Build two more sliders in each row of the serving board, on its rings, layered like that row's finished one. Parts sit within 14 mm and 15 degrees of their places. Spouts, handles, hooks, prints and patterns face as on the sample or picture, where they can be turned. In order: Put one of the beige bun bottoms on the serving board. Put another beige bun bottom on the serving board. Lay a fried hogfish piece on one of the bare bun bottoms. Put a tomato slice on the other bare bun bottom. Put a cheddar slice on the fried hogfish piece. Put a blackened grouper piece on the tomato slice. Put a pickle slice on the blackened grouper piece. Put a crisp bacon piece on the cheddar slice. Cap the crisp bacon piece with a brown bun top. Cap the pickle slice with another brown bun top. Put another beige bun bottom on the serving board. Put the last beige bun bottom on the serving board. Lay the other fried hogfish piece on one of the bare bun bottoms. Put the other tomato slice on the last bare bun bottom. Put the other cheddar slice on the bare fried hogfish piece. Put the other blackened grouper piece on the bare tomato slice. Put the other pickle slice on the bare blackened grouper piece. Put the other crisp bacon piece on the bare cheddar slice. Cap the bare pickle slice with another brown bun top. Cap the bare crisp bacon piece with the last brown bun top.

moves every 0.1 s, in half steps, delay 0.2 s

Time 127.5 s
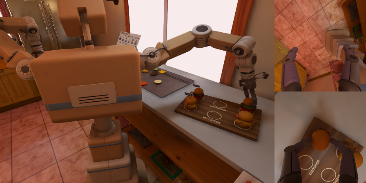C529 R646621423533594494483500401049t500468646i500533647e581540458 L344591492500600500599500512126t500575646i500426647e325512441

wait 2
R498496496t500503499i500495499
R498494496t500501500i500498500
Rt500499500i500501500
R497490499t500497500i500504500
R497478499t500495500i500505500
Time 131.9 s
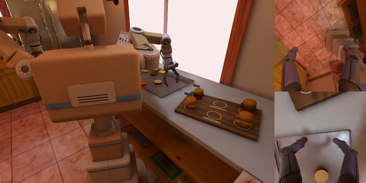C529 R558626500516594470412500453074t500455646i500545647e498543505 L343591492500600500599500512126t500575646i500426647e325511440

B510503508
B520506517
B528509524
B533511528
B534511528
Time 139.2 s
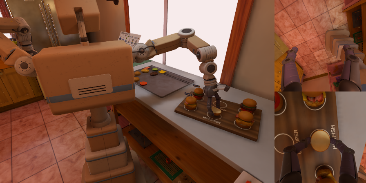C529 R600630418523594475426500433050t500467646i500534647e571546484 L326591499500600500597500525126t500575646i500426647e313511446

R499520498
R499516498
R499508498
hold
hold
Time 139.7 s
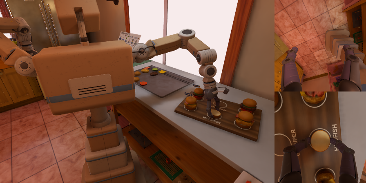C529 R600634419522594475426500433050t500467646i500533647e571548484 L326591498500600500597500525126t500575646i500426647e313511446

hold
hold
R496498497
hold
R496498497
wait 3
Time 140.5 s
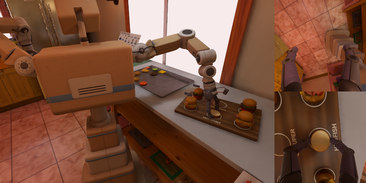C529 R599634418523594475426500433050t500467646i500533646e571547484 L325591499500600500597500525126t500575646i500426647e313511446

Rt500502500i500498500
R499496498t500499500i500499500
Rt500498500i500502500
R498492496t500496500i500504500
R499478498t500490500i500511500
R498462501t500490500
R495438512
R488418526500502500500
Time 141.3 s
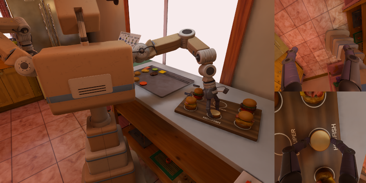C529 R599631419523594475426500433063t500460646i500540647e571546485 L326591498500600500597500525126t500575646i500426647e313511446

R480416546503504501500
R475424562503506501500
R469434578503508501500
R464446585502510504500
R461458588502510504500
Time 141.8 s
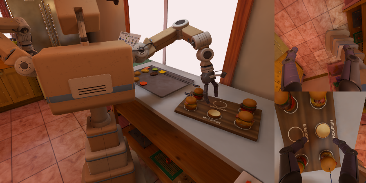C529 R595611431522594475424501435073t500455646i500544647e560531499 L325591498500600500597500525126t500575646i500426647e313511446

R458466592504510503500
R456478596504510503500
R455490594504510504500
R452496593504510504500
R450498592504510503500
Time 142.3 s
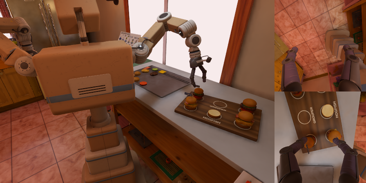C529 R584602456519595474418501442073t500455646i500544647e538526518 L325591499500600500597500525126t500575646i500426647e313511446

R447502591504510503500
R447504591504510503500
R447508587504510503500
R443512588504510503500
R442514585504510503500
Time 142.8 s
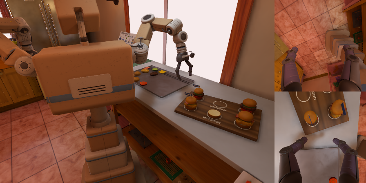C529 R570603482515596475413501450073t500455646i500544647e513529530 L325591499500600500597500525126t500575646i500426647e313511445

R441514583504510503500
R441514583504510503500
R439516584504510503500e431498492
R437516580505510502500e438486484
R435514581505510502500e443488484
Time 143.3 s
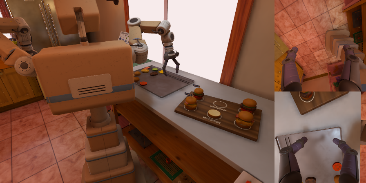C529 R553608505511596475409500458073t500455646i500544647e491532532 L325591498500600500597500525126t500575646i500426647e313511445

R434514578505510502500e454496485
R431514577505512502500e461484479
R432514574505510502500e471482481
R432514574505510502500
R429514573504510503500e484492490
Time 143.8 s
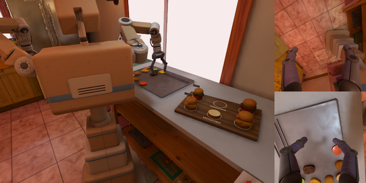C529 R534612527508597477405500467073t500455646i500544647e478529527 L325591498500600500597500525126t500575646i500426647e313511445

R426514572504510503500e492486488
R425514570505510502500e495494494
R423514569505512502500e498502501
R424514567505510502500e503506505
R422516568505510502500e507512510
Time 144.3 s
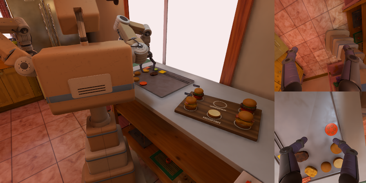C529 R512617549505598479403500477073t500455646i500544647e475528525 L325591498500600500597500525126t500575646i500426647e313511445

R422516563504510503500e512520514
R421516561504510503500
R424520558505510502500
R434522551505510502500
R450526538e519546524
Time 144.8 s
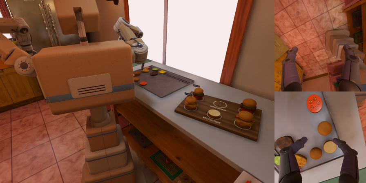C529 R489622567503598481401501485073t500455646i500544647e477532528 L325591498500600500597500525126t500575646i500426647e313511445

R473528522503504501500
R491518509
hold
hold
hold
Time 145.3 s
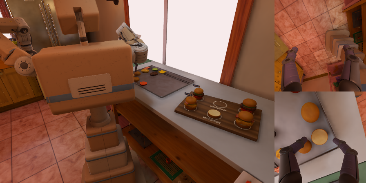C529 R481628573503598483401501489073t500455646i500544647e479539531 L325591498500600500597500525126t500575646i500426647e313511445

hold
R503500496
R503508496
R503524496
R503534496
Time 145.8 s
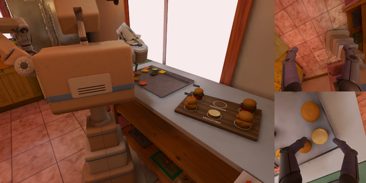C529 R481629573502598483401500489073t500455646i500544647e479540531 L325591498500600500597500525126t500575646i500426647e313511445

R503534496
R503530496
R503522496e505526506
R501512497e507526505
hold
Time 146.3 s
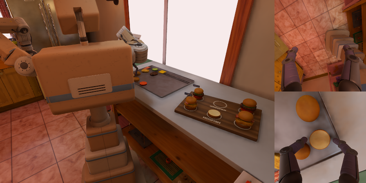C529 R481637573502598483401500489073t500455646i500544647e478546533 L325591498500600500597500525126t500575646i500426647e313511445

hold
R503498496
hold
hold
hold
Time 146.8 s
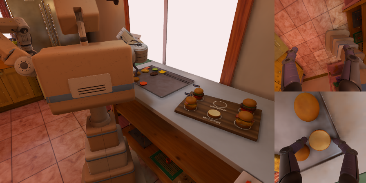C529 R481638573502598483401500489073t500455646i500544647e478547533 L325591498500600500597500525126t500575646i500426647e313511445

hold
R504498496
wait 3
Rt500506500i500495500
hold
Ri500495500
Rt500505500i500495500
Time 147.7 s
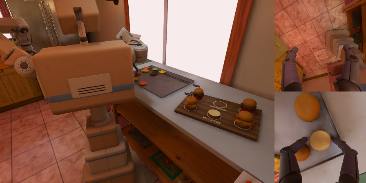C529 R481638573502598483401500489065t500460646i500541647e478547533 L325591498500600500597500525126t500575646i500426647e313511445

Rt500505500i500495500
Rt500505500i500495500
Rt500501500i500498500
Rt500502500i500495500
R503490496
R503476496t500503499i500494499
R504456496t500504499
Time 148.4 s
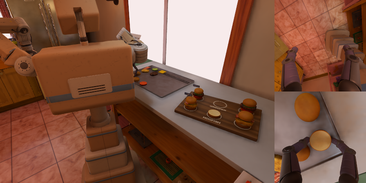C529 R481638573502598483401500489058t500463646i500537647e478547533 L325591498500600500597500525126t500575646i500426647e313511445

R509436491
R529432477500498500500t500504500
R560442459498494501500
R580458445498490501500e493458481
R589474440500488500500e496462482
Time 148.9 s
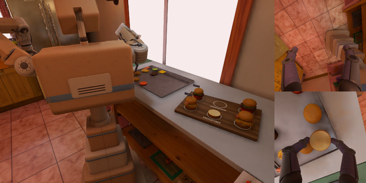C529 R486624570502599483401500488056t500464646i500536646e476536529 L325591498500600500597500525126t500575646i500426647e313511445

R593482436500488500500e501472488
R594482433497490499500e504486496
R592482434497490499500e509492500
R590484433499488498500e513496503
R591484431499488498500e518496505
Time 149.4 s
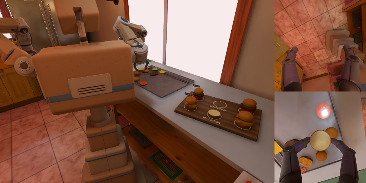C529 R512617552503599484403499477055t500464646i500536646e475529526 L325591498500600500597500525126t500575646i500426647e313511445

R589484431499488498500
R592482428497488499500t500504500i500495500
R587482428497488499500
R586482426499488498500
R586482426499488498500
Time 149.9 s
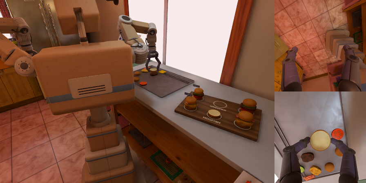C529 R536613534505599484406499466054t500465646i500536647e483527528 L325591498500600500597500525126t500575646i500426647e313512445

R583482425497490499500
R582482426497490499500
R581482424499488498500
R580482422499488498500
R579482421499488498500e577486489
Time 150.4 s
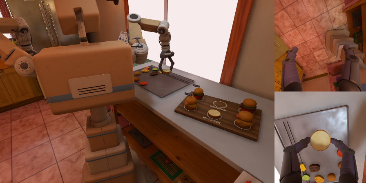C529 R556609516507599485409499458053t500465646i500535647e501525529 L325591498500600500597500525126t500575646i500426647e313512445

R577482422499488498500
R576482420500488500500t500504499i500494499
R575482418499488498500
R574482419499488498500
R573484417499488498500
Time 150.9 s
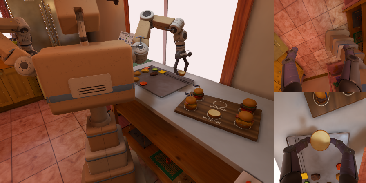C529 R579604493508599486415499447052t500466646i500535647e524522523 L325591498500600500597500525126t500575646i500426647e313511445

R572490415499488498500
R571494414499488498500
R569496414501490497500
R568500413501490497500
R563512415499488498500
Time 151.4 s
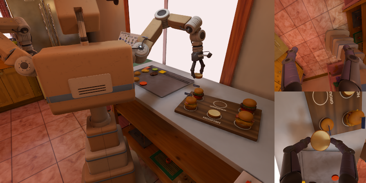C529 R599602470510599486421500438052t500466646i500535646e547522508 L325591498500600500597500525126t500575646i500426647e313511445

R561528416499488498500
R556550423499490498500
R549568431501492497500
R539576443501494497500e548572454
R528576457499496498500e539580470
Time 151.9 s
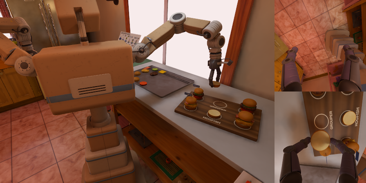C529 R614611451511599487427499432052t500466646i500534646e565531489 L326591498500600500597500525126t500575646i500426647e313511446

R518566473499498498500e526568480
R510548484501498497500e515550490
R503526492
R500508496
hold
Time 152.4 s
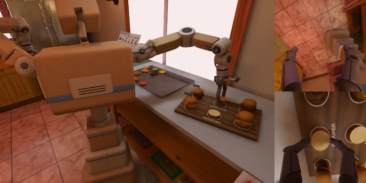C529 R620629443512599488430499429051t500466646i500534646e571547484 L326591499500600500597500525126t500575646i500426647e313511446

hold
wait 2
R497496499
hold
R496496497
hold
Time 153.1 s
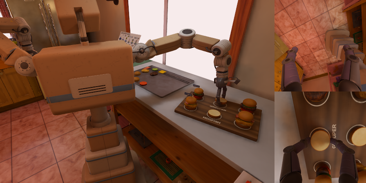C529 R620630443512599488430500429051t500466646i500534646e571547484 L326591498500600500597500525126t500575646i500426647e313511446

hold
hold
R499510498
R497520499
R499518498
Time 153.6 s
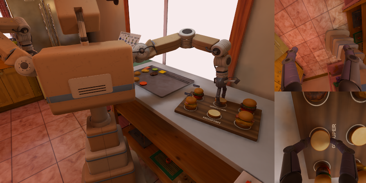C529 R619630443512599488430500429051t500466646i500534646e571547484 L325591498500600500597500525126t500575646i500426647e313511446

R499512498
hold
hold
hold
Rt500502500i500497500
R499496498t500501500i500499500
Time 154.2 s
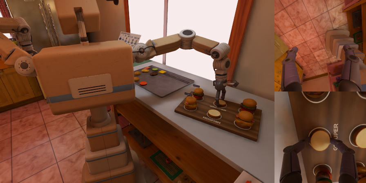C529 R619634443512599488430500429052t500466646i500534646e571548484 L326591498500600500597500525126t500575646i500426647e313511446

Rt500499500i500501500
R499492498t500497500i500503500
R499478498t500495500i500505500
R497458499t500483500i500516500
R490434507500496500500t500485500i500514500
R484414517499492498500
R475406535499486498500
R463412552497480499500e451424553
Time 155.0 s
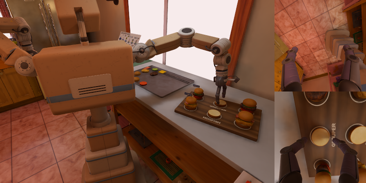C529 R618623445513598488431500428081t500451646i500548647e569541488 L326591498500600500597500525126t500575646i500426647e313511446

R453426563496474497500e436424565
R444440572498470496500e431446572
R442460580499466498500e429470578
R440478586497466499500e422472572
R438492587498466496500e416480569
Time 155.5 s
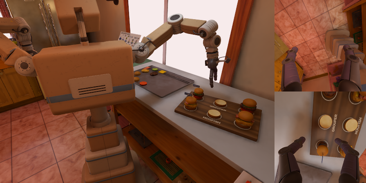C529 R605603464520597490452501412085t500449646i500550646e552526506 L325591499500600500597500525126t500575646i500426647e313511446

R435498586498464496500e416494564
R435502586498464496500
R438506587500464496500
R438510587501464497500
R439512584501466497500
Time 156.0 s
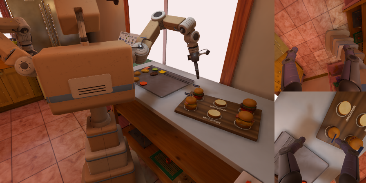C529 R588603489527596495484500401085t500449646i500550646e528525524 L325591499500600500597500525126t500575646i500426647e313511445

R440514586500466496500
R440514586500464496500
R439514584503464496500
R438514587503464496500
R442514585503466496500e415520504
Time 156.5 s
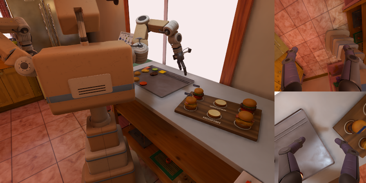C529 R574607511531595504514499401085t500449646i500550646e504531532 L325591499500600500597500525126t500575646i500426647e313511445

R440516586503464496500e416504493
R440514586504464496500e420504488
R441512587504464496500
R442514585504464496500
R442516585504464496500
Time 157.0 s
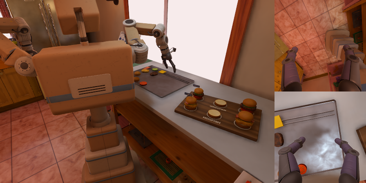C529 R555612537532593517548499413085t500449646i500550646e482535531 L325591498500600500597500525126t500575646i500426647e313511445

R442516585504464496500
R443514584505466497500
R444514586505466497500
R442514587505464497500e476516492
R442514587505464497500
